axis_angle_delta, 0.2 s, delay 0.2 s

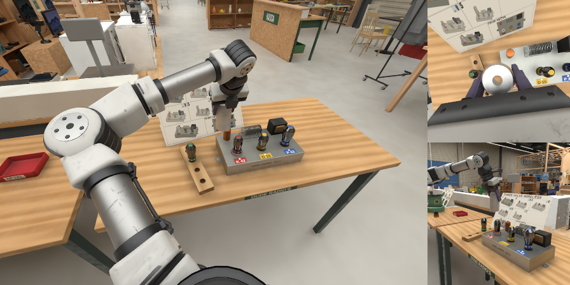R 803 33 255, 42 16 -89, 38 -93 1, 55. Base. Head 6 42. Camera 253 9 594, 74 8 -67, 11 -99 0

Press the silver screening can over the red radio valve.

position: -0.3 -6.0 -2.1; rotation: 0.00 0.00 -1.00 1.5; gripper: 4.5
base: 0.0 0.0 0.0
